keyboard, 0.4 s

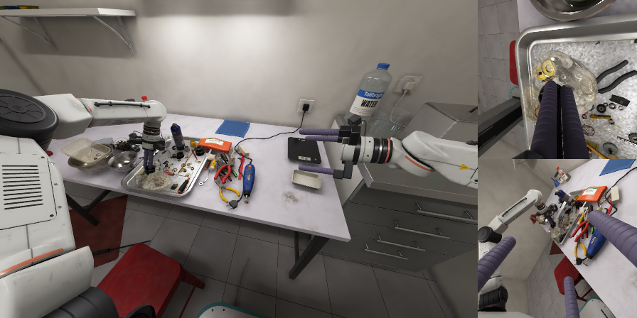R 200 285 390, -85 25 46, 50 13 86, 116. L -419 505 538, -27 90 -35, -3 35 94, 9. Camera 1312, 0 65 76, 100 0 0

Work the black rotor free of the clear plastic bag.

L> d2 f6 i11 q6 l7 x4
